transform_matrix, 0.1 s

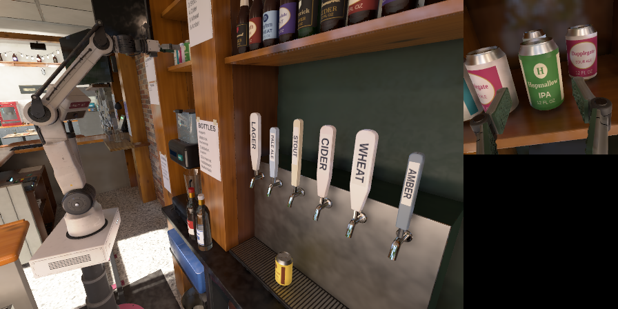R 601 114 1015, 95 31 0, 31 -95 0, 74. Base. Camera 493 -1209 782, 28 92 -28, 95 -30 -4
matrix: 0.003 0.305 0.952 0.601 0.000 -0.952 0.305 0.114 1.000 -0.001 -0.003 1.015; gripper: 0.074
base: 0.000 0.000 0.000

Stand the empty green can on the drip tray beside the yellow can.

matrix: 0.003 0.305 0.952 0.623 0.000 -0.952 0.305 0.120 1.000 -0.001 -0.003 1.015
